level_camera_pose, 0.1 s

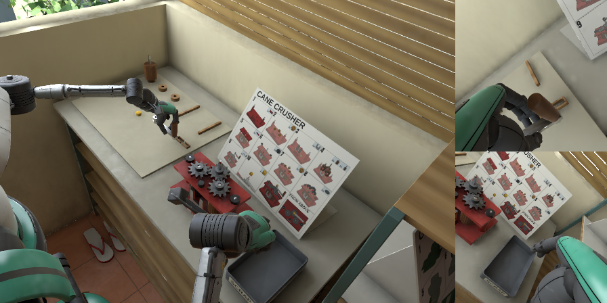R 77 583 339, -1 100 0, 65 0 76, 96, tips 15 -12 123, 23 106 124, 6 106 125, -10 40 66, -21 39 60. L -146 765 910, 1 100 -1, -73 0 -68, 11, tips 14 -33 124, 23 -59 125, 6 -59 125, -10 -42 56, -22 -41 51. Base. Camera 846, 6 68 73, 100 -9 0
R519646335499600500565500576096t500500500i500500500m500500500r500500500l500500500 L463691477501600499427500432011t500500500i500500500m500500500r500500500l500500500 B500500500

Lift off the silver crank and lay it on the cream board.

L457698486501600499427500431000t502479492i498511496m500510495
